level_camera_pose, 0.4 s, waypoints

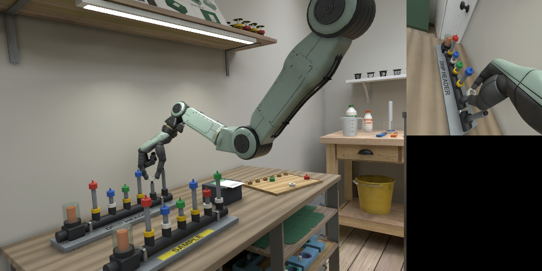R -207 238 1078, -3 100 -9, -99 -4 -10, 8, tips 19 39 148, 21 77 150, 8 54 76, -14 52 67. Base. Camera 378, -1 10 100, 100 6 0
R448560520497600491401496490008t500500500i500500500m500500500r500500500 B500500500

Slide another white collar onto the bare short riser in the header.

R448567520497600491401497490000t501510497i502490497
